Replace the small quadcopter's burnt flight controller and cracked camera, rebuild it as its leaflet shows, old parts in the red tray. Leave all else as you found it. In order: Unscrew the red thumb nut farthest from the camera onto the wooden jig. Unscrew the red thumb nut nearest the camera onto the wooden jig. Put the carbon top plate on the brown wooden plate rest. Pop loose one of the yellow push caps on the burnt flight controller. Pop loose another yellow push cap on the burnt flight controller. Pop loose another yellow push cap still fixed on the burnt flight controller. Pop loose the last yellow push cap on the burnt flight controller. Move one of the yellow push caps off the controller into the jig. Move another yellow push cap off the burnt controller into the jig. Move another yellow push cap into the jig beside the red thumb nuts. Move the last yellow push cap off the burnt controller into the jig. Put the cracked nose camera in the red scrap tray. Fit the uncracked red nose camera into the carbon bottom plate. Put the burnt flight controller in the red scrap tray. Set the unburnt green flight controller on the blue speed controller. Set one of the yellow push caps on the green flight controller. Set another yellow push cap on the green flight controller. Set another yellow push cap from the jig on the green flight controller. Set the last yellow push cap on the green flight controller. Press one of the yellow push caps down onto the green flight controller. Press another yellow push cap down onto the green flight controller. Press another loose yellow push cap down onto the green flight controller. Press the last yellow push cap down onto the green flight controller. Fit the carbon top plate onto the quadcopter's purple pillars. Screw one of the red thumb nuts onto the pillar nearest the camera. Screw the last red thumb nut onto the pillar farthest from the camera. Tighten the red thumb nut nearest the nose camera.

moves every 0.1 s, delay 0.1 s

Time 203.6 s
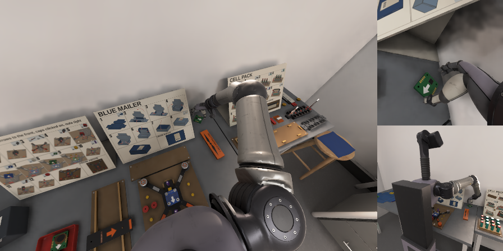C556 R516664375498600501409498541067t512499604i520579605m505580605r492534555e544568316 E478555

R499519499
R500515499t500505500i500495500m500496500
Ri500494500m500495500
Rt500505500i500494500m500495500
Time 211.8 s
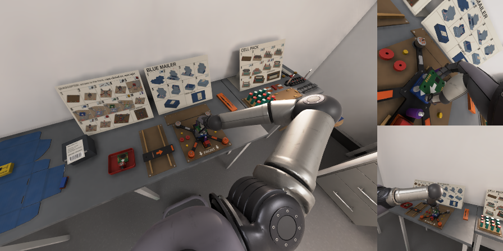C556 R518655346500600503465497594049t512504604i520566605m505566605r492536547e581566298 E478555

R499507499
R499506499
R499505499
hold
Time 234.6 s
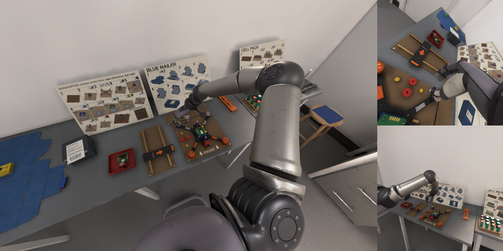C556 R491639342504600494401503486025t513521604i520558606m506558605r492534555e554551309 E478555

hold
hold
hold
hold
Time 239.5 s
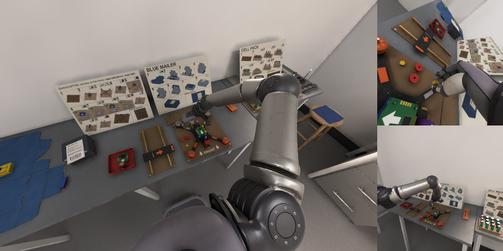C556 R500652346499600501400499494005t512530604i520547605m505548604r492536547e559559310 E478555

R536498503499512500500
R523499502500508499500
hold
hold
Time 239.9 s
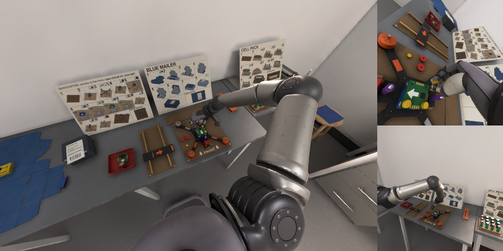C556 R511651348499600500400499507005t512530604i519546605m505548604r492536547e568558306 E478555

hold
hold
R500505499
R500511499499501499500
R500514499
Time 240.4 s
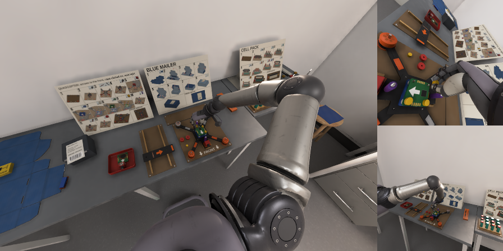C556 R512651348500600500400500508005t512530604i519546605m505548604r492536547e568557305 E478555

R499513499
R499510499
R499507499
R499506499
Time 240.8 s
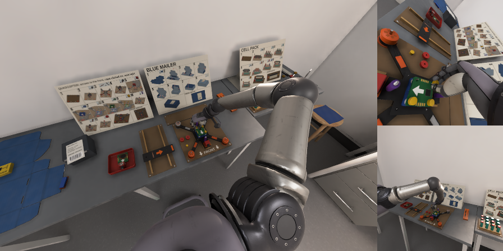C556 R512656348501600499400501508005t512530604i519546605m505548604r492536547e567560307 E478555

R500505499
hold
Rt500507498i499496498m500498499
hold
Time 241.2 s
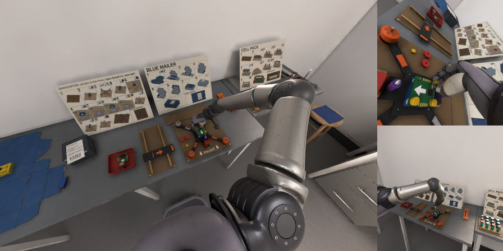C556 R512658348501600499400501508004t512530604i519546605m505547604r492536547e567561307 E478555

R499500499
Ri499496499
hold
Rt500505498i500497499
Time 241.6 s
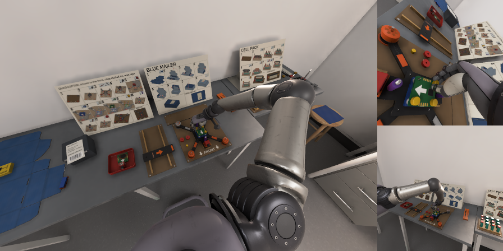C556 R512658348501600499400501508005t512529604i519547604m505548604r492536547e567562307 E478555

Rt500502500i500499500m500499500
Rt500499500i500501500m500501500
Rt500498500i500502500m500502500
Rt500497500i500503500m500504500
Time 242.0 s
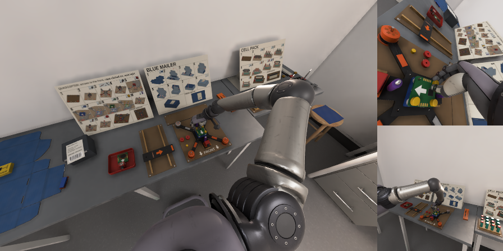C556 R512658348501600499400501508007t511528604i520547605m505549605r492536547e567562307 E478555

Rt500496500i500504500m500505500
Rt501495500i500507500m500506500r500498504
Rr500498505
Ri500505500r500498506
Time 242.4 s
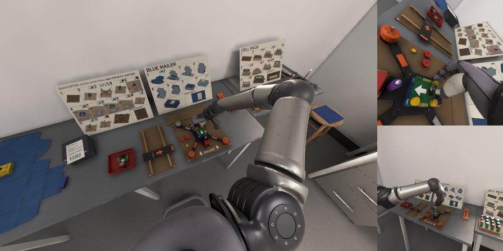C556 R512658347501600499400501508016t512524604i520552605m505554605r492536548e567562307 E478555

Rm501502500r500499504
R499498499r500500503
R499491498500498500500r500500502
R497485496500494500500t500499500i500501500
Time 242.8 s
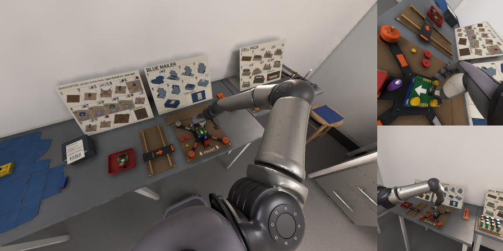C556 R512658347501600499400501508022t512522604i520557605m505557605r492534554e567562307 E478555

R493485488500482500500
R487490479500468500500
R481495469500453500500
R477498463500443500500e471503514
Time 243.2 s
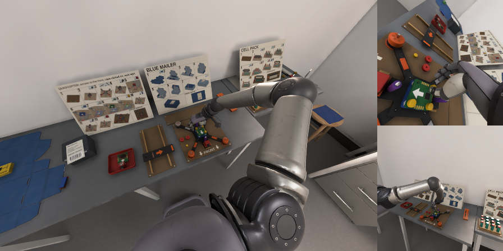C556 R510654345501600500400501494024t512521604i520558605m506557605r492534555e566560307 E478555

R474499459500437500500
R474500458500435501500
R476505461499441501500
R480510468499450501500
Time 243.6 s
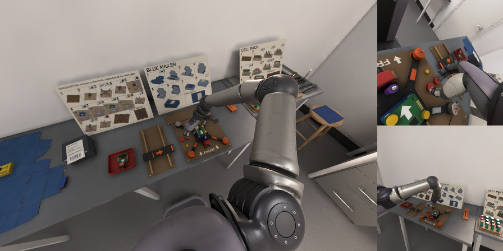C556 R503654333501600501424501436024t512521604i520558605m506557605r492534555e557560311 E478555

R487517478499466500500
R492521487500480500500
R496517493
R498510496500497500500
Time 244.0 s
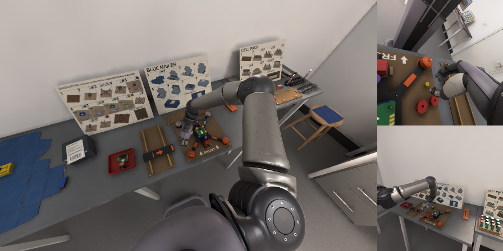C556 R498658325500600500459500409024t512521604i520558605m506557605r492534555e547564315 E478555

hold
hold
hold
R500507499i500501500m500501500
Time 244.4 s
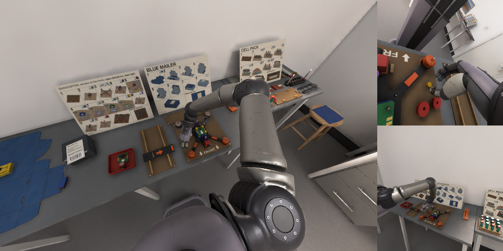C556 R498661324500600500461500408024t512521604i520558605m506557605r492534555e545566315 E478555

R500515500t501504500i500499500m500499500
R500519500t501500500m500500501
R499518500t501504499m500498500
R499513499t500502500i500499500m500497500
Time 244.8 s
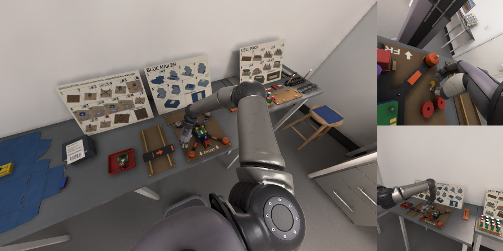C556 R498665325500600500461500408022t513523604i520557605m506557605r492534555e544568316 E478555

Rt500503501i500491501m500495500
hold
Rt500503500i500494500m500495500
Rt500505500i500495499m500495500
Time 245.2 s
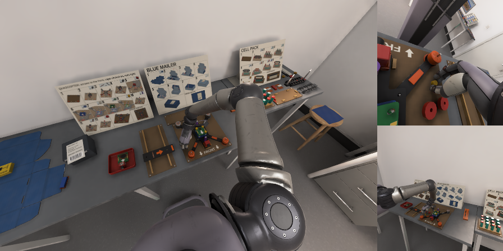C556 R498667325500600500461500408014t513526605i520552606m506552605r492534555e543570316 E478555

Rt500506498i499494498m499498499
Rt500510497i499492498m499496498r500500498
Rt501513495i498490497m499495497
Rr500500497
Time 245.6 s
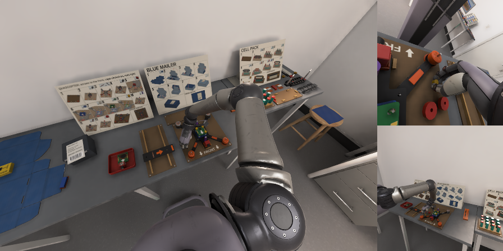C556 R498667325500600500461500408006t513530604i520549606m505549604r492534554e543570316 E478555

hold
Rr500500498
Rr500500498
Rr500500498
hold
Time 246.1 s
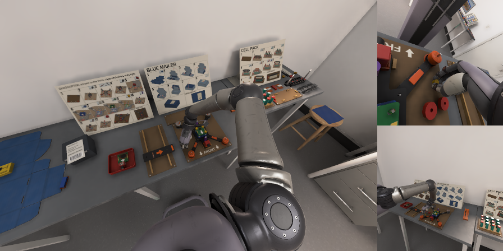C556 R498667325500600500461500408004t513531603i520549606m504548604r492534551e543570316 E478555

R500500500r500500498
R500494500
R501486501
R501472501i498490497r500501499
R503461502
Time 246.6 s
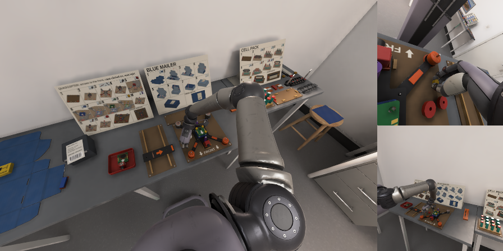C556 R498665325500600500461500408004t512531603i520549606m504548604r492534549e544569316 E478555

R514458510
R527463520t502510497i498491496r500501499
R538475529
R541486532
